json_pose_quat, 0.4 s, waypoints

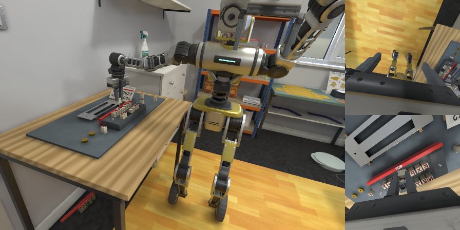R 195 -521 114, -1 0 -100, -96 28 1, 17. L 458 83 464, 0 0 -100, 0 -100 0, 110. Base. Camera 1000 20 491, -87 -24 -43, -31 95 9
{"right": {"position": [0.195, -0.521, 0.114], "rotation": [0.003, 0.598, -0.801, -0.001], "gripper": 0.017}, "left": {"position": [0.458, 0.083, 0.464], "rotation": [0.000, 1.000, 0.000, 0.000], "gripper": 0.110}, "base": [0.000, 0.000, 0.000]}

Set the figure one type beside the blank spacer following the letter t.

{"right": {"position": [0.202, -0.495, 0.115], "rotation": [0.001, 0.831, -0.556, -0.002], "gripper": 0.013}}
